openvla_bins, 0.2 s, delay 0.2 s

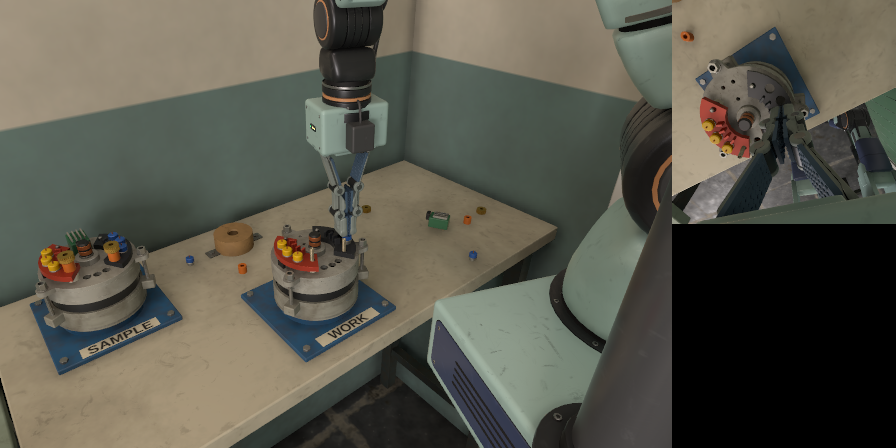R 14 -4 725, 0 86 51, 91 -21 36, 1. Base. Camera 513, 0 -86 -52

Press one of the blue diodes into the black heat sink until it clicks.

128 133 131 128 128 128 0 128 128 128
